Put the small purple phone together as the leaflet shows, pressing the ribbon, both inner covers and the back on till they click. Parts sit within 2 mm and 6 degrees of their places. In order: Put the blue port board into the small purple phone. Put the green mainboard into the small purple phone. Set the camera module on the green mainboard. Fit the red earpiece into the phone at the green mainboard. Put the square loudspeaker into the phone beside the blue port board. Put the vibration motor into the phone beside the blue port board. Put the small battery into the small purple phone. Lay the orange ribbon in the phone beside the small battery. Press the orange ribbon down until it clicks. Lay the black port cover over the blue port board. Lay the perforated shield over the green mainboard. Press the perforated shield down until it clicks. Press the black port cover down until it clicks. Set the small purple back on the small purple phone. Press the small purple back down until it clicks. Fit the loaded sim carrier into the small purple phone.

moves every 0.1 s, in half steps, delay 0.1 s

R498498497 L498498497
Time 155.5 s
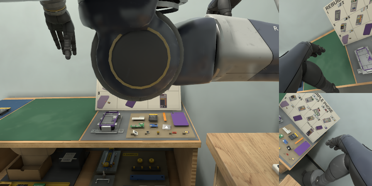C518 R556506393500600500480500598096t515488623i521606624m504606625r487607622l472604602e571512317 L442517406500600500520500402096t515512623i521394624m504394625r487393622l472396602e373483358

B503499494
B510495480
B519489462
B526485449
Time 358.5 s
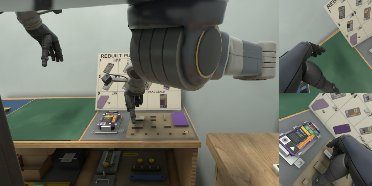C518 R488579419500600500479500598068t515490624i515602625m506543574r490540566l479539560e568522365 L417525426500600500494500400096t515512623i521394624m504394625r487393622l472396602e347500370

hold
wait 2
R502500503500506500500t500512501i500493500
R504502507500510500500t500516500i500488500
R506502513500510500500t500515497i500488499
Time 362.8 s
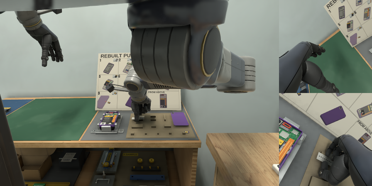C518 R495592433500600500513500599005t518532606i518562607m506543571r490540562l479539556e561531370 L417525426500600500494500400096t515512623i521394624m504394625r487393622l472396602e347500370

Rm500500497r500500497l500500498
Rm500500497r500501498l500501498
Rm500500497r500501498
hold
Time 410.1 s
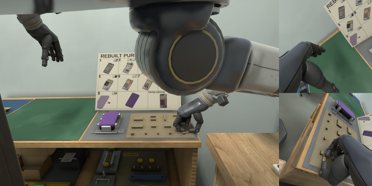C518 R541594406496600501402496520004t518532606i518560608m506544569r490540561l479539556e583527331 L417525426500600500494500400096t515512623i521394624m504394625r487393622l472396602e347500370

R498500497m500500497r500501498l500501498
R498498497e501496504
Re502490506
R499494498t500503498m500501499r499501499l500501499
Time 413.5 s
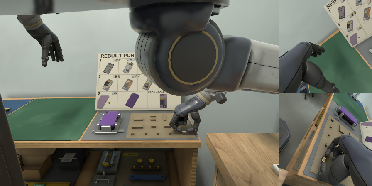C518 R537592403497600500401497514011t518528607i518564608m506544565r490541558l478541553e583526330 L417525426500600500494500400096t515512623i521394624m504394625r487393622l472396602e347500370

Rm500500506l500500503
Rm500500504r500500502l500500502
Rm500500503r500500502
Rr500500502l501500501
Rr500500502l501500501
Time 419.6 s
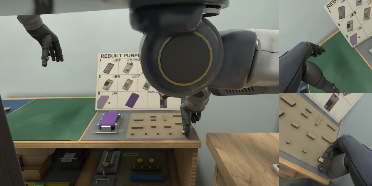C518 R539589402500600501508499600009t515529624i515564625m506544574r490540566l479539559e586517316 L417525426500600500494500400096t515512623i521394624m504394625r487393622l472396602e347500370

R499502498
hold
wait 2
Rt500504500i501495500
hold
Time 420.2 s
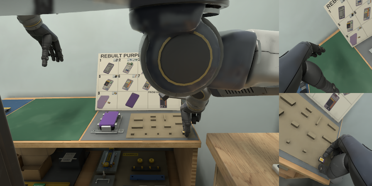C518 R539589402500600501508499600009t515529624i515564625m506544574r490540566l479539559e586517316 L417525426500600500494500400096t515512623i521394624m504394625r487393622l472396602e347500370

Rt500504500
Rt499500500
Rt500503499i500496499m500500498r500500498l500500499
Rm500500497r500500497l500500497
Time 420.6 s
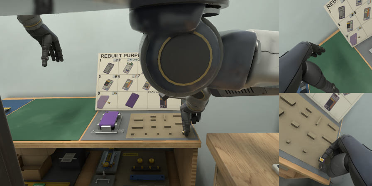C518 R539589402500600501508499600003t515533624i516560625m506544574r490540566l479539559e586517316 L417525426500600500494500400096t515512623i521394624m504394625r487393622l472396602e347500370

Ri500496499m500500497
Rm500500497r500500497l501500498
Rm500500497r500501498l501501498
Rr500501498
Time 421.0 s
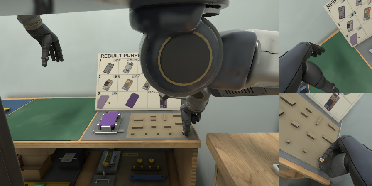C518 R539589402500600501508499600002t515534624i516558625m506544571r490540563l479539557e586517316 L417525426500600500494500400096t515512623i521394624m504394625r487393622l472396602e347500370

hold
Rt500503499
R499496498
R499492498
R499486498
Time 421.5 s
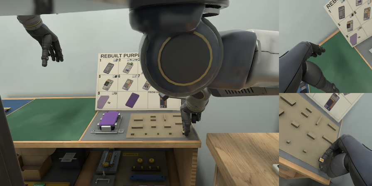C518 R539589402500600501508499600002t515534624i516558625m506544569r490541561l479540555e586517316 L417525426500600500494500400096t515512623i521394624m504394625r487393622l472396602e347500370

R499482498e502478506
R502480499e502476503
R499478498
R499482498
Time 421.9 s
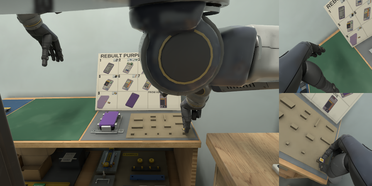C518 R539586402500600501508499600002t515534623i516558625m506544569r490541561l479540555e586513316 L417525426500600500494500400096t515512623i521394624m504394625r487393622l472396602e347500370

R499488498
hold
hold
hold
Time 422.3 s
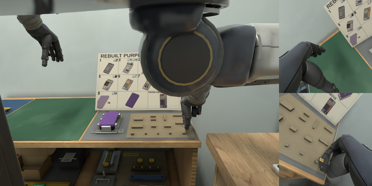C518 R539583402500600501508499600002t515534623i516558625m506544569r490541561l479540555e586511316 L417525426500600500494500400096t515512623i521394624m504394625r487393622l472396602e347500370

R484498506500498500500
R465498516
R443500526500498500500
R427502534502496499500e491530585
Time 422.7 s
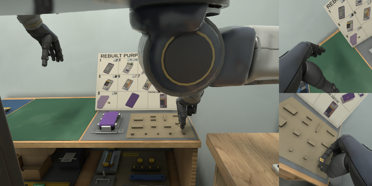C518 R534583404500600501507499600002t515534623i516558625m506544569r490541561l479540555e586513320 L417525426500600500494500400096t515512623i521394624m504394625r487393622l472396602e347500370

R418500540502496499500e481526601
R412500541500496500500e471530605
R408500542e461528608
R408500542501498502500e450520605
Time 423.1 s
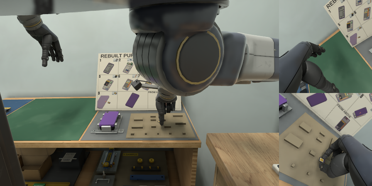C518 R515583414500600501503499600002t515534623i516558625m506544569r490541561l479540555e582520342 L417525426500600500494500400096t515512623i521394624m504394625r487393622l472396602e347500370

R408500542503496501500
R409500541
R410500538501496502500e432512581
R412502534501496502500e432508571
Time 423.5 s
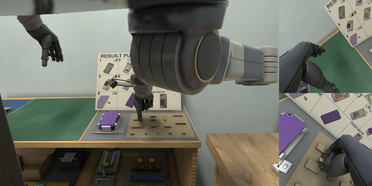C518 R494584424499600502501498600002t515534623i516558625m506544569r490541561l479540555e569525364 L417525426500600500494500400096t515512623i521394624m504394625r487393622l472396602e347500370

R426504523e440512554
R445504510501496502500e454510535
R468502502
R487500499
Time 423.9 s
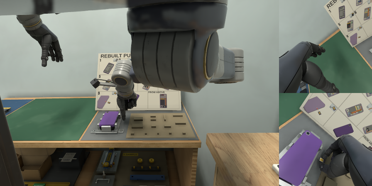C518 R479585429499600502499498600002t515534623i516558625m506544569r490541561l479540555e556526376 L417525426500600500494500400096t515512623i521394624m504394625r487393622l472396602e347500370

R496498498
hold
hold
R498500497
R493500497500502500500
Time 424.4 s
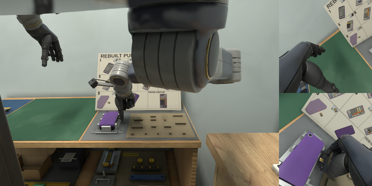C518 R478585429498600502499498600002t515534623i516558625m506544569r490541561l479540555e555527377 L417525426500600500494500400096t515512623i521394624m504394625r487393622l472396602e347500370

R493500497
R494498499
hold
R499500498
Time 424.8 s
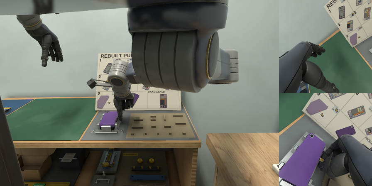C518 R477585428499600502499498600002t515534623i516558625m506544569r490541561l479540555e554527378 L417525426500600500494500400096t515512623i521394624m504394625r487393622l472396602e347500370

R499500498
hold
R499498498
R500498500500502500500
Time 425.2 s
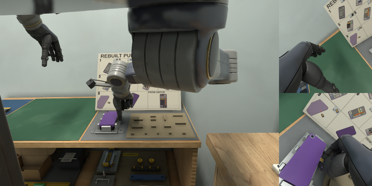C518 R476585429499600502499498600002t515534623i516558625m506544569r490541561l479540555e553527378 L417525426500600500494500400096t515512623i521394624m504394625r487393622l472396602e347500370

R499498498500510500500
R498498497502518499500
R498500497502516499500
R499500496500510500500
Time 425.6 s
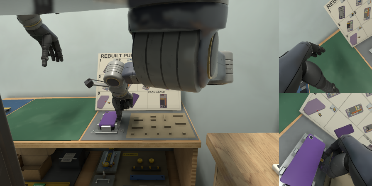C518 R476585429499600503508497600002t515534623i516558625m506544569r490541561l479540555e551528379 L417525426500600500494500400096t515512623i521394624m504394625r487393622l472396602e347500370

hold
R501498497500502500500
hold
hold
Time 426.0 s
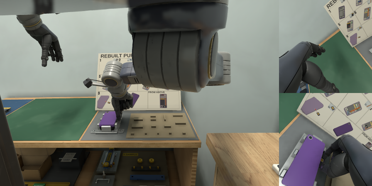C518 R476585428499600502512498599002t515534623i516558625m506544569r490541561l479540555e550529380 L417525426500600500494500400096t515512623i521394624m504394625r487393622l472396602e347500370

hold
hold
hold
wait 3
R499500498
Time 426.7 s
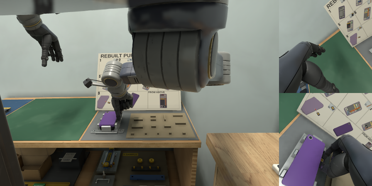C518 R476585428499600502512498599002t515534623i516558625m506544569r490541561l479540555e550529380 L417525426500600500494500400096t515512623i521394624m504394625r487393622l472396602e347500370

hold
R498500497
R496498498
hold
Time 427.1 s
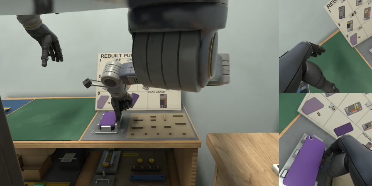C518 R475585428499600502512498599002t515534623i516558625m506544569r490541561l479540555e549529380 L417525426500600500494500400096t515512623i521394624m504394625r487393622l472396602e347500370

hold
hold
Rt500501500i500498500
Rt500501500i500500501
Rt500498500i500501500
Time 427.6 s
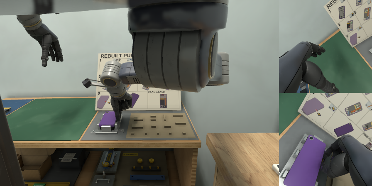C518 R475585428499600502512498599002t514534623i516558625m506544569r490541561l479540555e549529380 L417525426500600500494500400096t515512623i521394624m504394625r487393622l472396602e347500370

Rt500497500i500503499
Rt500497500
Ri499503500
hold
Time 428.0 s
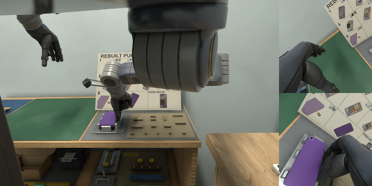C518 R475585428499600502512498599005t514531624i516560625m506544569r490541561l479540555e549529380 L417525426500600500494500400096t515512623i521394624m504394625r487393622l472396602e347500370

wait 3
R503500498
R506500498
R508498497i500502500m500500501r500500501l500500501
R508498497i500503500m500500502r500500502l500499502
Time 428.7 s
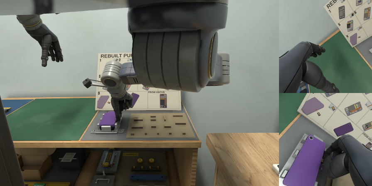C518 R476585428499600502512498599007t514530624i515562625m506544569r490541561l479540555e549529380 L417525426500600500494500400096t515512623i521394624m504394625r487393622l472396602e347500370

R511500498501498504500t501499501m500500502r500499503l500499503e514492493
R512500497501492509500m500500502r500499503l500499503e528498481
R514498493499488513500m500500502r500500502
R513498484498484518500m500500502r500500502
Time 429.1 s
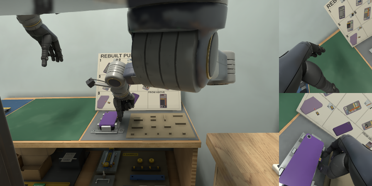C518 R478585428496600503509498600009t515529624i515564625m506544571r490540564l479539558e553528378 L417525426500600500494500400096t515512623i521394624m504394625r487393622l472396602e347500370

R511500481499484517500m500500502l500500501
R506500484500486514500m500500502
R503498486499490513500
R502498489498492508500
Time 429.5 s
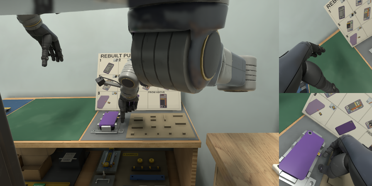C518 R479585425484599500498499600010t515529625i515565625m507544573r490540566l478539559e562531369 L417525426500600500494500400096t515512623i521394624m504394625r487393622l472396602e347500370

hold
hold
R501500497501500502500
hold
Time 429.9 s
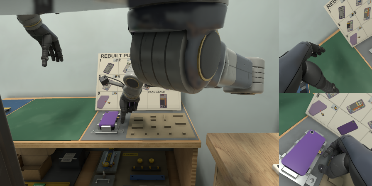C518 R479585424480598499494500600010t515529625i515565625m507544574r490540566l478539560e564531367 L417525426500600500494500400096t515512623i521394624m504394625r487393622l472396602e347500370

hold
R496498498
R494498499
R493500500
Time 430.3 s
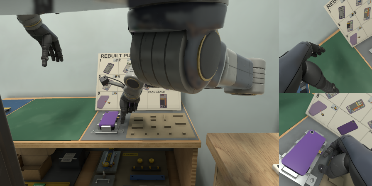C518 R479585424479598499494499600010t515529625i515565625m507544574r490540566l478539560e564532366 L417525426500600500494500400096t515512623i521394624m504394625r487393622l472396602e347500370

R492500498
R492498498
R492498498e495490511
R492498498e491494511
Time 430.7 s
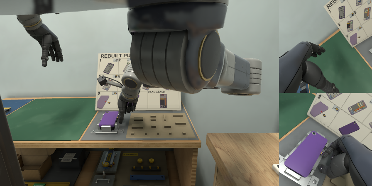C518 R477585424479598499494499600010t515529625i515565625m507544574r490540566l478539560e563532368 L417525426500600500494500400096t515512623i521394624m504394625r487393622l472396602e347500370

R493498497
R493498497
hold
hold
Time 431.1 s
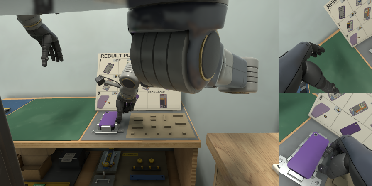C518 R476585424479598499494499600010t515529625i515565625m507544574r490540566l478539560e562532369 L417525426500600500494500400096t515512623i521394624m504394625r487393622l472396602e347500370

hold
R503500498
R511500498i499500500
hold
R503498498
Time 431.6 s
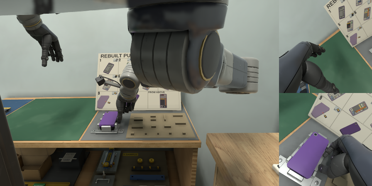C518 R476585424479598499494499600010t515529625i515565625m507544574r490540566l478539560e563532369 L417525426500600500494500400096t515512623i521394624m504394625r487393622l472396602e347500370

hold
hold
R509496499499492498500t500496500i500503500
R518492498498482494500t500488500i500512500
R528488498502472492500t500481500i500519500
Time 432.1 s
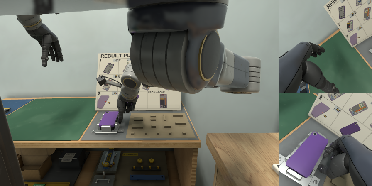C518 R477585424480598498491500600011t515529625i515566625m507544574r490540566l478539560e564531368 L417525426500600500494500400096t515512623i521394624m504394625r487393622l472396602e347500370

R538484499503466491500
R549478501503466491500e532444476
R553474503503466491500
R552470506503464491500
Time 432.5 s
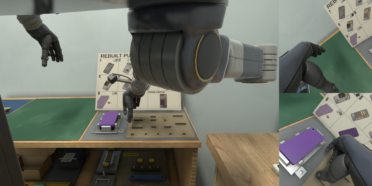C518 R486581424488599496468500595038t515511625i515584625m506544574r490540566l478539560e570521364 L417525426500600500494500400096t515512623i521394624m504394625r487393622l472396602e347500370

R549470506505464489500
R544474505506466491500
R535480503506466491500
R526486502504472492500
